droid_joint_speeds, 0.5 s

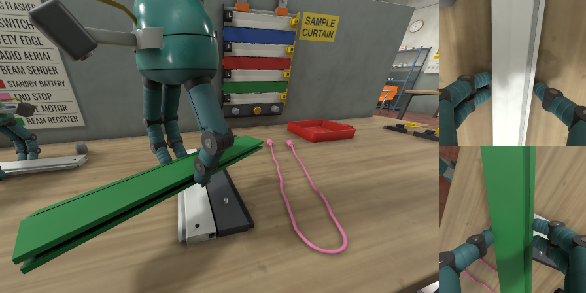R joints 96 29 -68 106 -91 95 -128, 362 38 964, 1 0 -100, 72 70 1, 42, tips 0 -29 145, 12 30 146, -12 30 146. L joints 69 78 -65 77 -87 78 -151, 505 460 876, 1 -2 -100, -97 -24 0, 52, tips 0 34 145, 12 -33 146, -12 -36 146. Torso joints 470. Base. Head 0 24. Camera 200 0 1055, 91 0 -41, 0 -100 0

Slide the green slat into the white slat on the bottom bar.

[0.00, 0.00, 0.00, 0.00, 0.00, 0.00, 0.00, 0.78, 0.000, 0.000, 0.000, 0.000, 0.000, 0.000, 0.000, 0.000, 0.000, 0.00, 0.00, 0.00, 0.00, 0.00, 0.00, 0.00, 0.75, 0.000, -0.013, -0.001, 0.000, 0.007, -0.001, 0.000, 0.010, 0.000, 0.000, 0.000, 0.000, 0.000, 0.00, 0.00]
